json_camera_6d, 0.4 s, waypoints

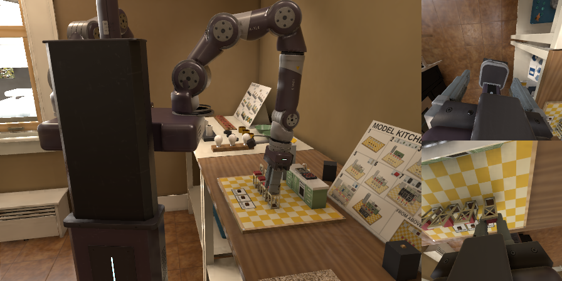R 191 145 949, -14 96 25, 17 27 -95, 23. L -305 -50 1371, 2 96 28, 100 1 -9, 94. Base. Camera 493, -2 -96 -28
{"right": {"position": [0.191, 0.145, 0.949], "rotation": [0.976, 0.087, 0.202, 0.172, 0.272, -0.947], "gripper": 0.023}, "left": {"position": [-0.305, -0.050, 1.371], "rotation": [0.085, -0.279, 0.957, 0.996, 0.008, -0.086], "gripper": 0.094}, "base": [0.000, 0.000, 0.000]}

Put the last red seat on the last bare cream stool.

{"right": {"position": [0.192, 0.152, 0.952], "rotation": [0.976, 0.084, 0.201, 0.172, 0.270, -0.947], "gripper": 0.011}, "left": {"position": [-0.305, -0.050, 1.371], "rotation": [0.085, -0.279, 0.956, 0.996, 0.008, -0.086], "gripper": 0.094}, "base": [0.000, 0.000, 0.000]}
